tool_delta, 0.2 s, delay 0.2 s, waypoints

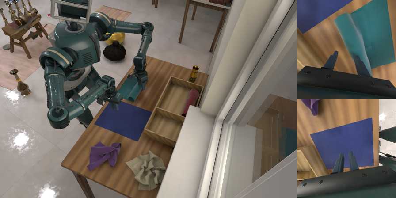R -138 985 763, 13 99 -6, -91 14 38, 16. L 15 1031 1002, 10 99 -5, -48 9 88, 52. Base. Camera 1102, 5 76 65, 100 -6 0

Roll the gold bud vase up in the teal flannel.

R507499499500500500500 L501497503500500500500 B500500500
